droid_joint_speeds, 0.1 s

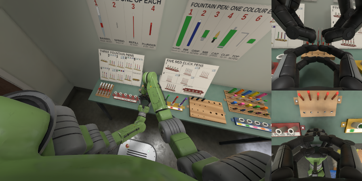R joints -27 3 45 50 139 120 -104, 496 14 91, 0 0 -100, 0 -100 0, 12, tips 18 -14 131, 18 14 131, -18 13 130, -18 -14 130. L joints -43 4 -10 60 40 61 31, 522 16 48, 100 -3 0, -3 -100 0, 0, tips 18 10 131, 18 -5 130, -18 -6 132, -18 6 132. Torso joints 806. Base. Camera 99 15 840, 51 11 -86, 22 -98 0

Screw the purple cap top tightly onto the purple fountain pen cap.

[0.00, 0.00, 0.00, 0.00, 0.00, 0.00, 0.00, 0.90, 0.000, 0.000, 0.000, 0.000, 0.000, 0.000, 0.000, 0.000, 0.000, 0.000, 0.000, 0.000, 0.00, 0.00, 0.00, 0.00, 0.00, 0.00, 0.00, 1.00, 0.000, 0.000, 0.000, 0.000, 0.000, 0.000, 0.000, 0.000, 0.000, 0.000, 0.000, 0.000, 0.000, 0.000, 0.000, 0.00]
